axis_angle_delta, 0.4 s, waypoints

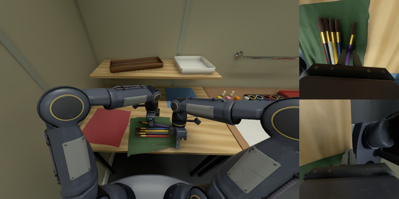R 279 -144 20, -47 0 -88, -88 0 47, 2. L 420 -11 31, 0 0 -100, 99 -11 0, 20. Base. Head 0 42. Camera 56 -1 549, 74 0 -67, 0 -100 0

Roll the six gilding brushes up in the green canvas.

right position: 0.0 0.0 0.0; gripper: 0.4
left position: 0.1 -0.2 -0.9; rotation: 0.01 -0.05 -1.00 5.5; gripper: 1.9
base: 0.0 0.0 0.0
head: 0.0 0.1
